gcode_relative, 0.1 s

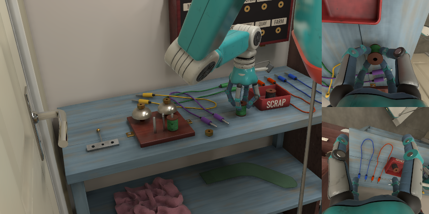R 483 14 981, 0 0 -100, 0 100 0, 126, tips 0 -73 123, 72 0 123, 0 72 123, -72 0 123. L 409 287 838, 0 0 -100, -29 -96 0, 30, tips 0 21 123, 22 0 124, 0 -22 124, -22 0 124. Base. Camera -566 302 1324, 86 22 -45, 22 -97 -5

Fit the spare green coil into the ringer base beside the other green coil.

T2 G91 G1 X0.0 Y0.0 Z0.0 A0.0 B0.0 C0.0 S12.7
T2 M100 (thumb) 0.0 -6.9 -3.3
T2 M100 (index) -10.9 0.0 -6.1
T2 M100 (middle) 0.0 10.8 -5.4
T2 M100 (ring) 10.9 0.0 -6.1
